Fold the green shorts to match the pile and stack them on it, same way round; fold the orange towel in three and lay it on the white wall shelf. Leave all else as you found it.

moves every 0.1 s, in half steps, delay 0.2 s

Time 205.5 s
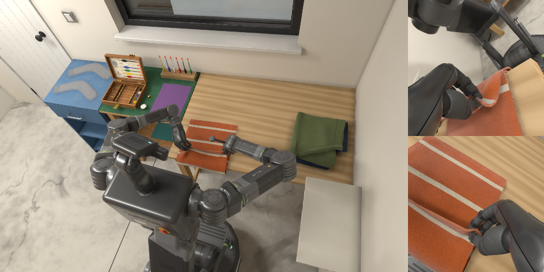C557 R476841436470593481519525595000t518547622i525557626m504554624r487551622l472553610e536757369 L419841452531594487506511599000t508451620i518446625m503440628r487450622l473449609e353770439

R503510512495500496500 L492510514499504506500
R503512512495500496500 L492512516499504506500r501501499
R503512512494498495500 L494514517497504507500
R505512513493498497500 L494514517497504507500
R506512516495500497500i494480492 L495512515498504508500
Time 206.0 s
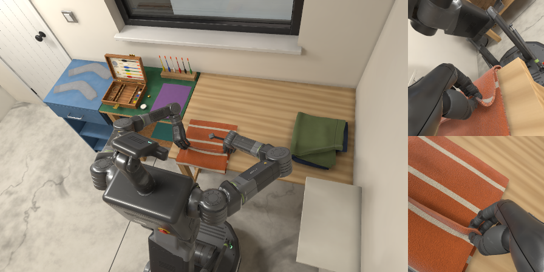C557 R477845440473593475519530593000t518547622i525557626m504554624r487551622l472553610e532758375 L417845456524596483509515598000t507451620i518446625m503440628r487449622l473449609e362771439

R505512513495500496500e484498521 L493510515498504508500
R504506506t503525486 L494506508
Rt505525486i501479491 L494502504
R505498498
hold
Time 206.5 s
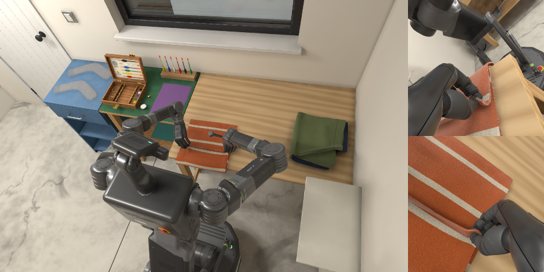C557 R477847443475593472519533592000t514547622i518558626m503553623r487551622l472553610e529758379 L417847459520596481511517598000t507451620i518446625m503440628r487448623l473449609e370772439

hold
hold
R502478486503500499500 L494476484504498500500
R498454475507502499500 L494454471508498497500
R494438469510502498500 L492438461510496493500e405468509
R492436465510502498500 L491436456510494493500e416466505
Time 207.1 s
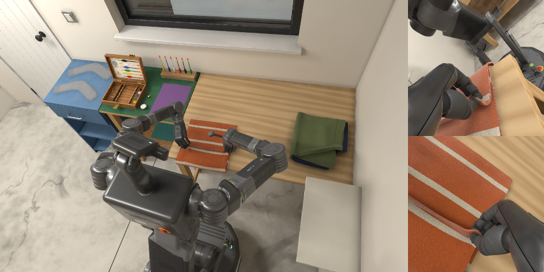C557 R477846442475593472519533593000t515547622i518558626m503553623r487551622l472553610e530757378 L417846459520596482511516598000t507451620i518446625m503440628r487448623l473449609e368772439

R490440456510502498500 L489440447509494495500
R486448441507502499500 L485448438508496497500
R484452435507502499500 L480450434509498500500
R483456433507502499500 L479454431509498500500
R481476432e517494473 L479474431
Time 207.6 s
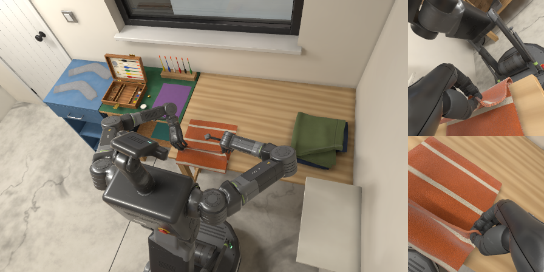C557 R474832433476595480521525595000t515547622i518558626m503553623r487551622l472553610e537751370 L415832447524597491508507599000t507451620i518446625m503440628r487448622l473449609e346765440

R482502434 L481498432e458498485
R488520455 L485518451e478504490
R495528478496498500500 L491524476496500500500
R500528491495498502500 L495528491494500499500
R500528496495498502500 L497528497494500499500
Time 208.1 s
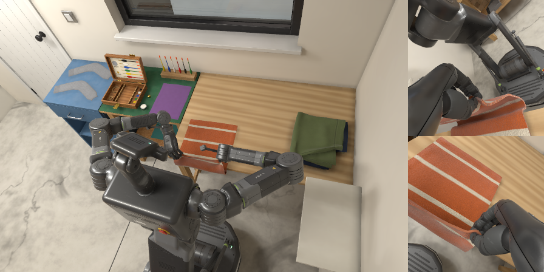C557 R470829418476596484522521595000t515547622i518558626m503553623r487551622l472553610e541752364 L410829432524597495507503600000t507451620i518446625m503440628r487448622l473449609e335762437

R505524513496500500500 L502522510496502500500
R510520531496500500500 L507516528496502500500
R513516543495498502500 L512516541496500500500
R514516546495498502500 L513516543496500500500
R513518543 L512518541496502500500
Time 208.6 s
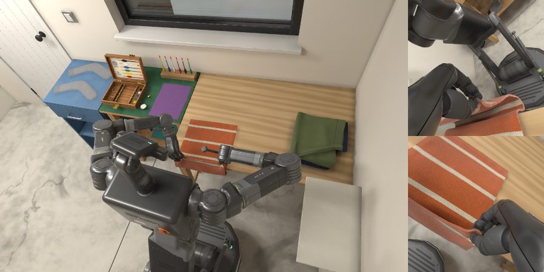C557 R470835419475595479521526594000t515547622i518558626m503553623r487551622l472553610e539754366 L411835434524597491508508599000t507451620i518446625m503440628r487448622l473449609e338766437

R512520541496500500500 L509520537496502500500
R511522538496500500500e483498527 L509522537
R513522539496498500500 L509522537497500501500
R511522534496498500500 L509522533496500500500
R510522531 L507522528496502500500
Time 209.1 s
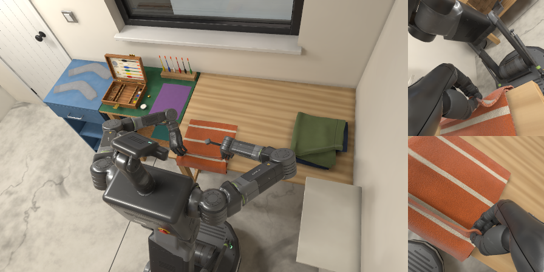C557 R474841431474593474519531593000t515547622i518558626m503553623r487551622l472553610e535755373 L414841446524596486509512599000t507451620i518446625m503440628r487448622l473449609e350770439

R509522528497500501500 L506520525496502500500
R508520526497500503500 L507520523
R505512518 L504512515497500501500
L500504504
hold
